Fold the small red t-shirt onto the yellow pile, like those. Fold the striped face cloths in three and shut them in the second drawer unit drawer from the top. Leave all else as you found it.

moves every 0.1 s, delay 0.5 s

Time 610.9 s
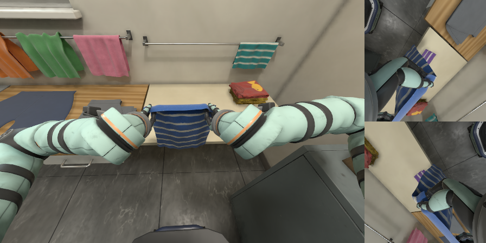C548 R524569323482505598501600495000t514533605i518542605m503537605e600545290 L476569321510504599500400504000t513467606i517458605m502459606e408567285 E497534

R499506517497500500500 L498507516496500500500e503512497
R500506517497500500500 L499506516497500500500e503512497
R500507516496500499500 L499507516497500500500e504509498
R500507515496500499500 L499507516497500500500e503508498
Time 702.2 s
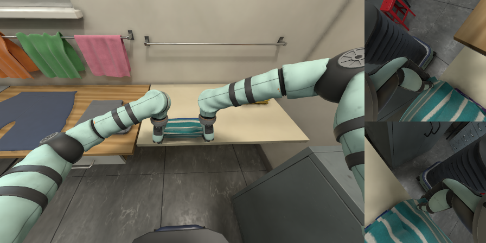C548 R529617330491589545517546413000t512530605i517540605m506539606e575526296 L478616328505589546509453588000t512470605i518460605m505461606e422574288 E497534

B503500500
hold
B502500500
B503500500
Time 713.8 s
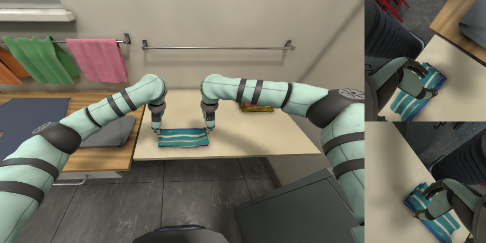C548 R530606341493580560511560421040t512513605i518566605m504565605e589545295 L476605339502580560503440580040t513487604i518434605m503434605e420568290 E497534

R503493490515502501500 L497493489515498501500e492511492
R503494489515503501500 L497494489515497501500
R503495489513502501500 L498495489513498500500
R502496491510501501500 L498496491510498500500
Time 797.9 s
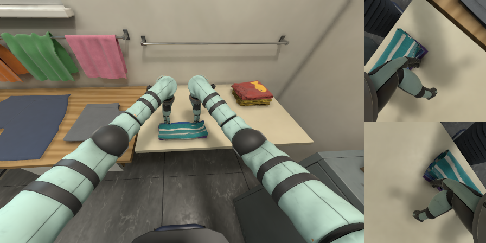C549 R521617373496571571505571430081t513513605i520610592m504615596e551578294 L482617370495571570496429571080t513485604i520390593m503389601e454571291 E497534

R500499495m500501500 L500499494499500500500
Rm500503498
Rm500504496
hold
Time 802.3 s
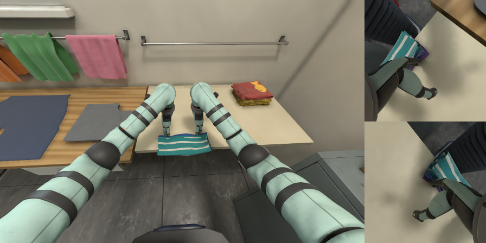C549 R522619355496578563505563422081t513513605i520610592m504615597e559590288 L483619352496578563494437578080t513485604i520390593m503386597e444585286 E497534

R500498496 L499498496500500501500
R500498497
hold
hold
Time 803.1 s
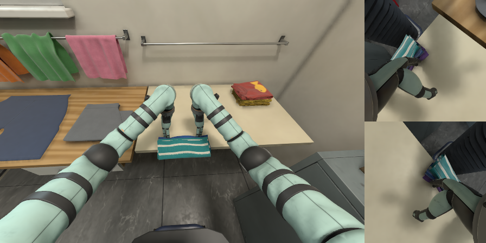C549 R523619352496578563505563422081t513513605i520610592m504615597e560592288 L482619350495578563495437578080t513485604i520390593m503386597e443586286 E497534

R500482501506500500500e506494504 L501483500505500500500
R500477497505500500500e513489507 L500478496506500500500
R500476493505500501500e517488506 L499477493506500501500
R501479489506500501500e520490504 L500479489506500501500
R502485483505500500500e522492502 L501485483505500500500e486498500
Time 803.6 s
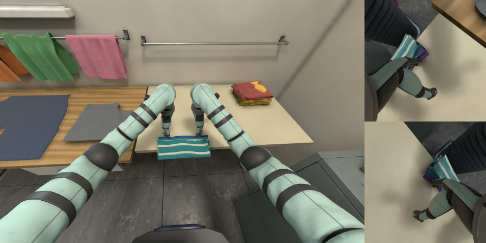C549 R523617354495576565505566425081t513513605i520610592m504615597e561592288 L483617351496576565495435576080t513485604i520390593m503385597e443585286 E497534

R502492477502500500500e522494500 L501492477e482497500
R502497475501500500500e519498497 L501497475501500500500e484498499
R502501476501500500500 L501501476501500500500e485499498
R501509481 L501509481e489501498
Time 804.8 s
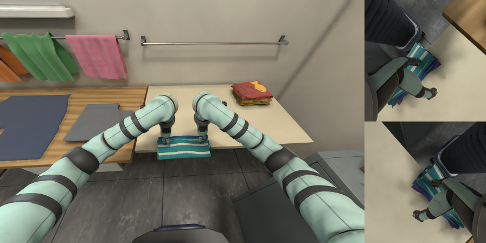C549 R523613338495567574505574433081t513513605i520610592m504615597e578591285 L484613336495567574495426567080t513485604i520390593m503385597e429588284 E497534

R500499500 L499498500
R500498502 L499498502
R500498503 L500499503
R500499504 L500499504
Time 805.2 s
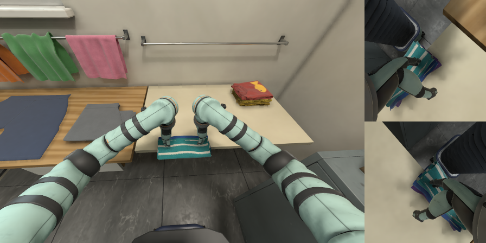C549 R523615338495567574505574433081t513513605i520610592m504615597e578592285 L484615336496567574495426567080t513485604i520390593m503386597e429589283 E497534

R500499504m500499501 L499498504
R499498504 L499498504
R499498504 L499498504
R499499504 L499498503
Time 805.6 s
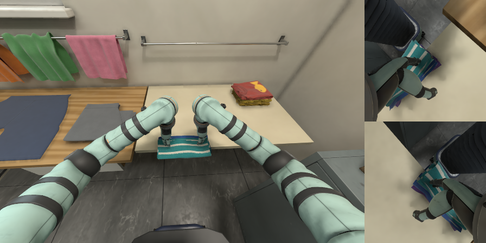C549 R524615339495567574505574433081t512513605i520610592m504616596e578592285 L484615337496567574495426567080t513485604i520390593m503385597e430589283 E497534

R500499503 L500499503
R500498503 L500499503
R499498504 L500499503
R499499503 L499499503
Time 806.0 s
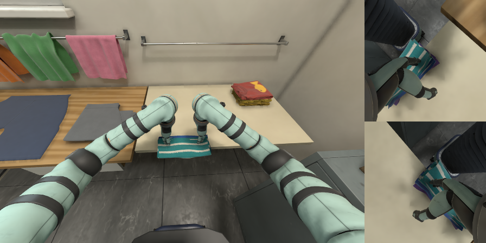C549 R523615342495567574505574433081t513513605i520610592m504616596e576592286 L484615339496567574495426567080t513485604i520390593m503385597e431588284 E497534

R500499502 L499498502
hold
hold
hold
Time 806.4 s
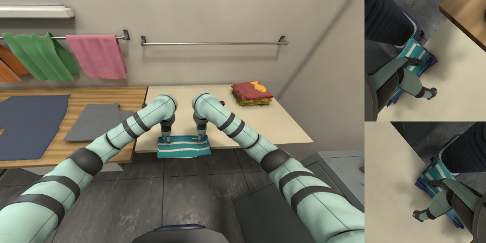C549 R523615343495567574505574433081t513513605i520610592m504616596e575592286 L484615341496567574495426567080t513485604i520390593m503384596e431588284 E497534

hold
L500499500
hold
L500499500
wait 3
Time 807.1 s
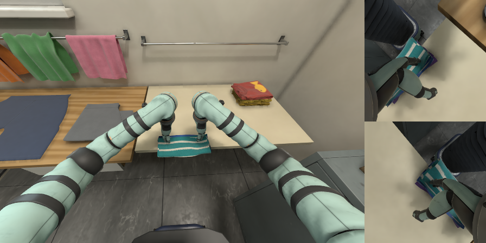C549 R523615344495567574505574433081t513513605i520610592m503616596e575592286 L484615341496567574495426567080t513485604i520390593m503384596e432588284 E497534

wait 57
R500499501 L500499501
R500500502 L500499502
R499500503 L499499502
R499499503 L499499503
R500499504 L499499504
R500499504 L500499504
R499499504 L500499504
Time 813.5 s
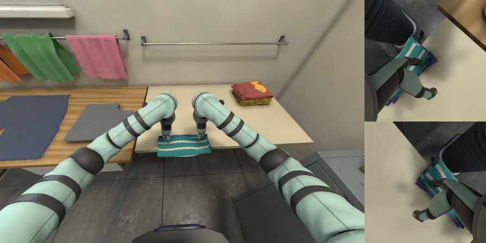C549 R523615345495567574505574433081t513513605i520610592m503616596e575592286 L484615342496568574495426567080t513485604i520390593m503384596e432588285 E497534

R499499504 L499499504
R499499504 L499499505
R500499504e494504499 L499499505
R500499505e494503499 L500499504
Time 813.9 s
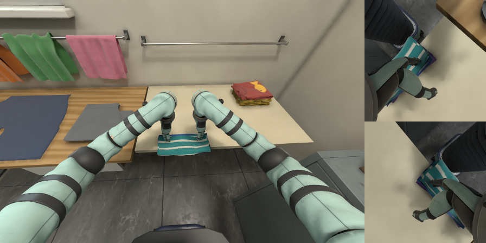C549 R523615346495568574505574433081t513513605i520610592m503617596e574591287 L483615344496568573495426568080t513485604i520390593m503384596e433587285 E497534

R499499504 L500499503
R499499502
hold
hold
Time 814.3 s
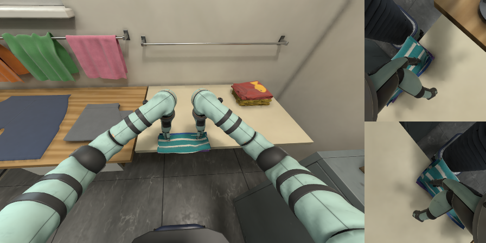C549 R523615348495568574505574433081t513513605i520610592m504617596e572591287 L483615346496568573495426568080t513485604i520390593m503384596e434586285 E497534

hold
hold
R500495500 L500495500
R500490500 L499490500
R500484500500500500500 L499484500500500501500
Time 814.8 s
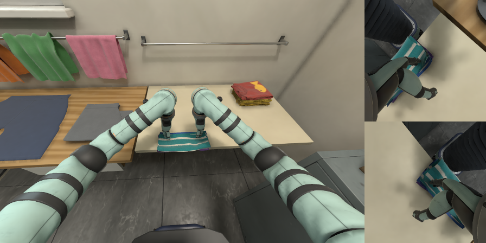C549 R523615350495568574505574433081t513513605i520610592m504617596e571591288 L483615347496568574495426567080t513485604i520390593m503384596e434586286 E497534

R500481500499500500500 L500480500499500501500
R500483504498500500500 L500482503498500500500
R500488509496500500500 L499487509496500500500
R499493514496500500500 L498494514496500500500
R498498518497500500500 L498498517497500500500
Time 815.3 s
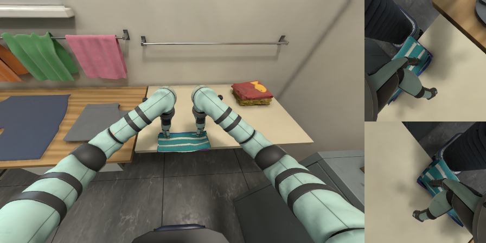C549 R523612350495568573505574433081t512513605i520610592m504615597e572588288 L483612347495568573496426567080t513485604i520390593m503385597e434584286 E497534

R498499519498500500500 L499499519498500500500
R499500518498500500500 L498500518498500500500
R499505515497500499500 L499505515497500500500
R499510511 L499511512498500500500
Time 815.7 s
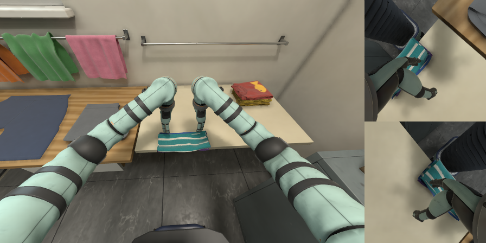C549 R523607354495571570505570429081t512513605i520610592m504615597e569583292 L483607351495571570496430571080t513485604i520390593m503385597e437578290 E497534

R499515506499500500500 L499515507499500500500
R499516502499500500500 L499516502499500500500
R499513500 L499513499
R500509499 L500509498
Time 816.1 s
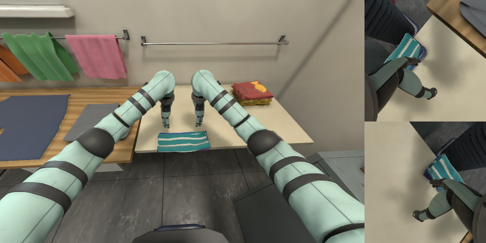C549 R522609362495575566505566425081t512513605i520610592m504615597e562578295 L482609360495575566496434575080t513485604i520390593m503385597e444573291 E497534

R501504498 L500504498
hold
hold
hold
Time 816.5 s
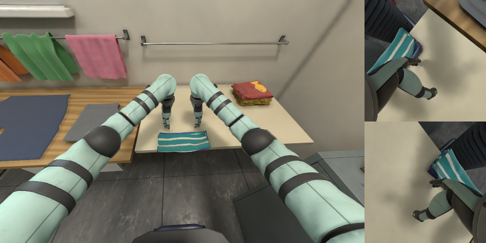C549 R522616365496576565505565424081t512513605i520610592m504615597e558579294 L482616362495576564496435576080t513485604i520390593m503385597e447573291 E497534

hold
hold
L499498497
hold
L500498497
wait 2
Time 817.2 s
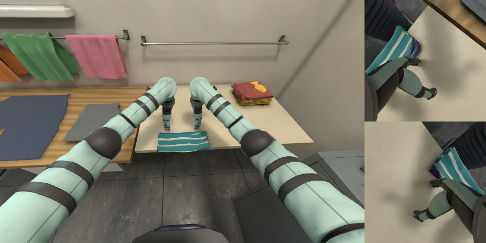C549 R522618365496576565505565424081t512513605i520610592m504615597e559580294 L482617362495576565496435576080t513485604i520390593m503385597e448574291 E497534

R500499497499500500500 L500499497499500499500
R500500496498500500500 L499500496
R500501495497500500500 L499501495498500499500
R499502493497500500500 L500502495497500499500
R500501493496500500500 L500502494496500499500
R501500493496500500500 L500501492495500500500
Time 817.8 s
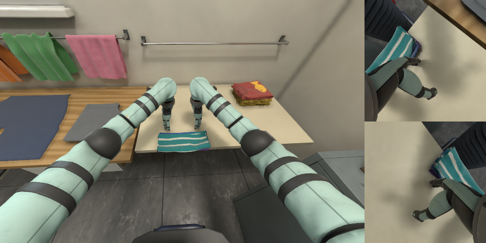C549 R522618365496576565505565424081t512513605i520610592m504615597e559580294 L482617362495576565495435576080t513485604i520390593m503385597e447574291 E497534

R500500492496500500500 L500500492496500500500
R500500492496500500500 L500499492496500500500
R500500492496501500500 L499500492496500500500
R501500492496500499500 L500500492496500499500
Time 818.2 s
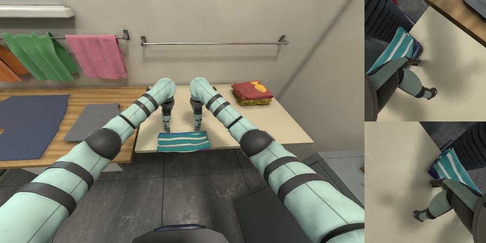C549 R522619363495579561505561421081t512513605i520610592m504615597e558580294 L482619360496579562494438579080t513485604i520390593m503385597e448575291 E497534

R501500492496500499500 L500500492496500499500
R501500492496500500500 L500500492496500500500
R501500492496500500500 L500500491496500500500
R500499492497500500500 L500499491497500500500
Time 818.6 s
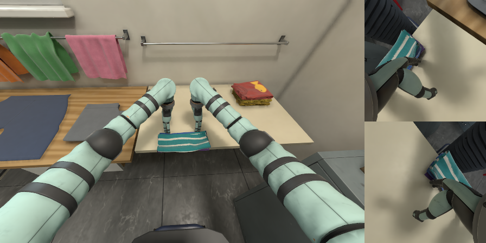C549 R522620360496583556505556418081t512513605i520610592m504615597e558580294 L482620357496583556494444583080t513485604i520390593m503385597e449575291 E497534

R500499493497500500500 L499499493498500500500
R501499495 L499499495498500500500
L499499496
R500498497
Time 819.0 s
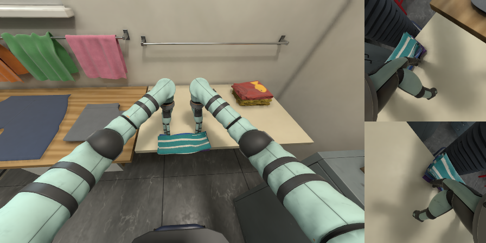C549 R522621357496586551505551414081t512513605i520610592m504614598e557580294 L483621355497586551494449586080t513485604i520390593m503386597e449575290 E497534

hold
R500498498
hold
L500498498
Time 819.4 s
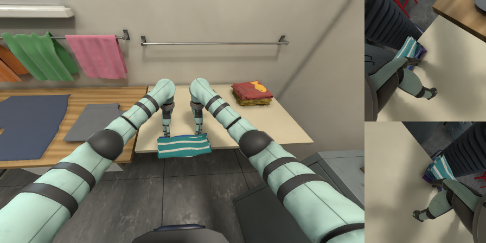C549 R522622355496588548505548412081t512513605i520610592m504614598e558580294 L483621353497588548494452588080t513485604i520390593m503386597e449575290 E497534

hold
R500498497499500499500
R500498495
R500498494
R501498495
R501498495
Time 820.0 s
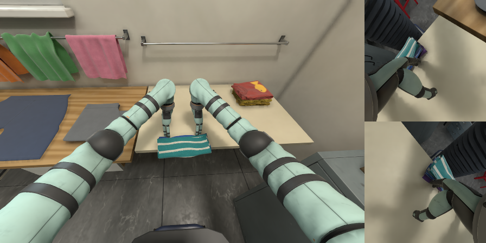C549 R522622355496588548505548412081t512513605i520610592m504614598e558580294 L483622353497588548494452588080t513485604i520390593m503386597e449575290 E497534

R500498495
R500498496
R500498497499500500500
hold
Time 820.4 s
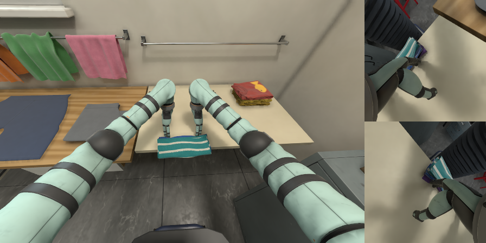C549 R522622354497588547506547412081t512513605i520610592m504614598e558580294 L483622353497588548494452588080t513485604i520390593m503385597e449575290 E497534

hold
R501494501504499500500 L498495500502500500500
R501489503507499500500 L497490502504500500500
R501482500508500500500e505503499 L497483500506500500500
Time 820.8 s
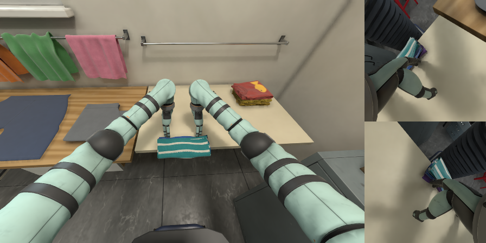C549 R522622353497588546506547412081t512513605i520610592m504614598e559581293 L483622353497588548494452588080t513485604i520390593m503385597e449575290 E497534

R502476497508500500500 L498477497508500500500
R503474495509500501500e516497501 L499475494509500501500
R504475494509500501500e520493501 L499474493510500501500
R506477492511500501500e521497499 L499476490511500501500e486507497
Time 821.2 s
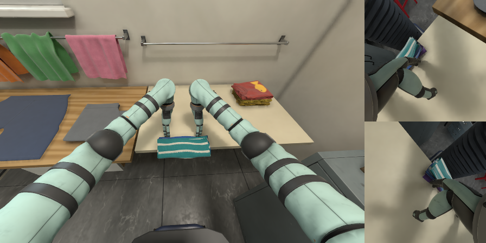C549 R522620354497586551507551414081t512513605i520610592m504614598e560581293 L482620354497586550494450586080t513485604i520390593m503385597e448575290 E497534

R507478491512500501500 L499478487512499501500
R506483492510500501500 L499483488510499500500
R504488493507500501500 L499488490507500500500
R502493496504500500500 L499494494504500500500
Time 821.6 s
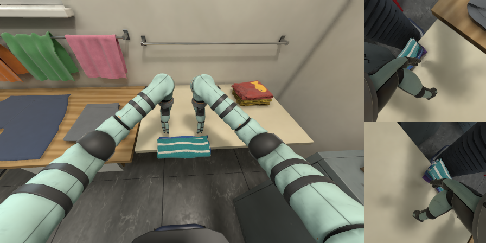C549 R524610353496578562506562422081t512513605i520610592m504614598e568581293 L482610353496578562495438578080t513485604i520390593m503385597e440577290 E497534

R501497498
hold
hold
hold
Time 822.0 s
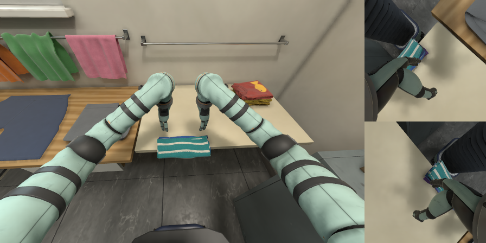C549 R526602350495567574505574433081t512513605i520610592m504614598e576581292 L481602348495568573495427568080t513485604i520390593m503385597e434579289 E497534

R500498499 L500498498
B496501499
B484505496
B470510492
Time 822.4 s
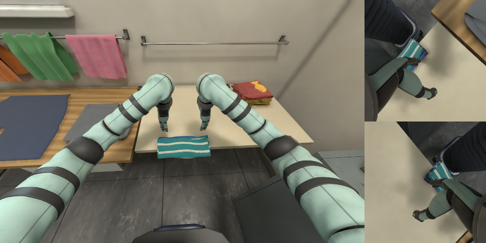C549 R526602350495567574505574433081t512513605i520610592m504614598e576581291 L481602348495567574495426567080t513485604i520390593m503385597e433580288 E497534

B459513489
B453515488
B454515488
B463512490
B477507494
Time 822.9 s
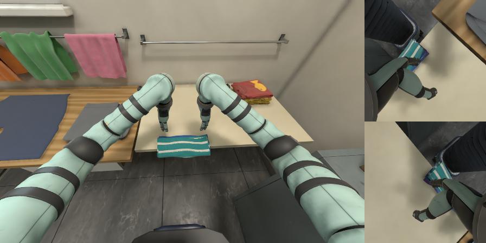C549 R526603349495567574505574433081t512513605i520610592m504614598e576581286 L481603347495568573495426568080t513485604i520390593m503385597e432579284 E497534

hold
hold
hold
hold
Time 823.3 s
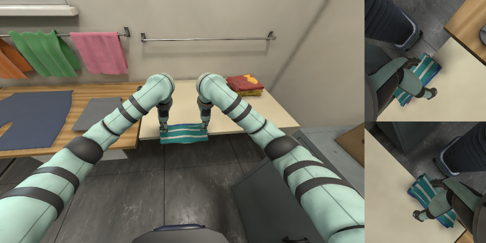C548 R526601351495566575505575434081t512513605i520610592m504614598e576582292 L481601349495567574495425566080t513485604i520390593m503385597e434580289 E497534

hold
hold
hold
hold
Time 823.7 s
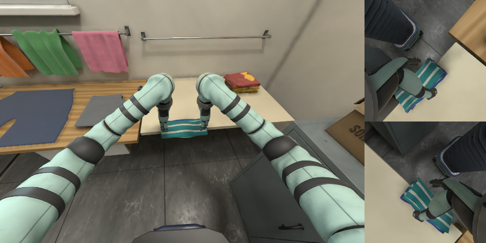C549 R526603351495567574505574433081t512513605i520610592m504614598e576581291 L481603348495568574495426567080t513485604i520390593m503385597e434580288 E497534

R501500495503499500500t500481500i498480512m500475508 L501499493503500500500t500520500i498523512m500527508
R503500488507499501500t500477499i498481511m500478508 L503500485507499501500t500524499i498518510m500523508
R504502482511499502500i498484509 L504503478511498502500i498515508m500517505
R505506479514498502500t500491498m500493501 L505506474514498502500t500511498m500505501
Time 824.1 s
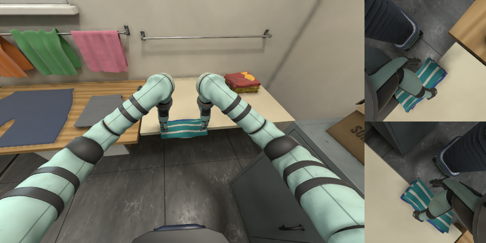C549 R526602350495567574505575434081t512513605i520610592m504614598e576581292 L481602348495567574495426567080t513485604i520390593m503385597e433580289 E497534

R505510479515498501500t500496499 L505510474515498502500
R504512480515498501500 L505513476515498502500
R503515480515499502500 L504516477514498502500m500501500e497526482
R503518479514499502500 L503518477514499501500
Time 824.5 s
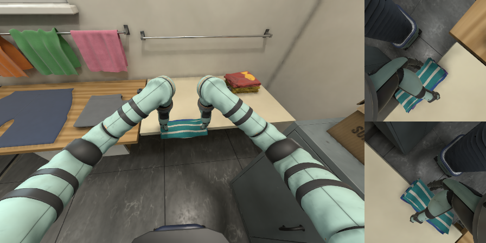C549 R527603347494561579505579439081t512495605i519593602m504594605e581586287 L482602344494561579495421561080t513503605i519408603m503407605e430583286 E497534

R502521480514499501500e513524467 L503521478514499501500
R501524482513500501500 L502525481513500502500
R501528488512500502500 L501528489511500502500
R500529495511500502500 L500529496510500501500
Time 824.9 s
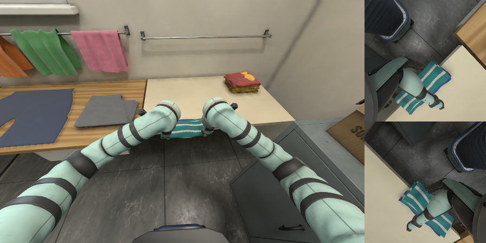C549 R529607339490541591505591459081t512490603i518588605m504590605e587599275 L484607334490541591496409541080t513510603i518410604m503410605e428594279 E497534

R500528503509500501500 L499528503509500501500
R499525510507500500500 L498525509507500501500
R498515519504500500500 L497515519504500500500
R497505525 L496504526
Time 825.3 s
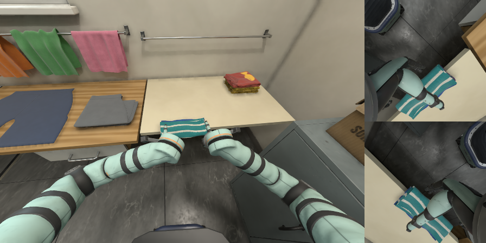C549 R530617332488522597503598478081t512489603i518588605m504589605e593608262 L485617326488522597498402522080t513510603i518410604m503410605e425601273 E497534

R497500524 L496499523500501500500
R498498517 L497498516
R499497508 L498498508
hold
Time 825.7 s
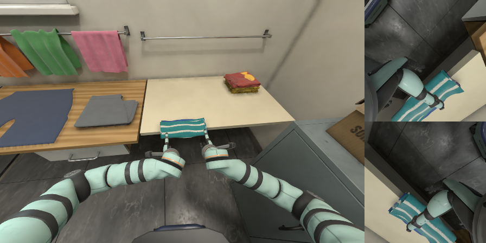C549 R529629334488510599501600491081t512489603i518588605m504589605e594608260 L485629329488509599499400509080t513510603i518410604m503410605e423601273 E497534

hold
hold
hold
hold
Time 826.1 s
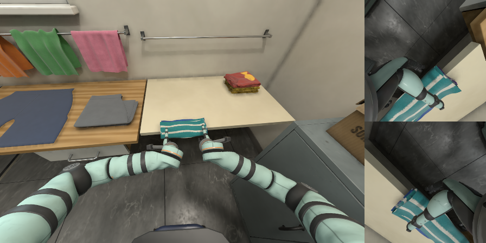C549 R529630343488509599501600491081t512489603i518588605m504589605e592606265 L484630338488509599499400509080t513510603i518410604m503410605e423597276 E497534

R500499500 L500498500
R499499501 L500499500
hold
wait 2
R500498500 L499498501
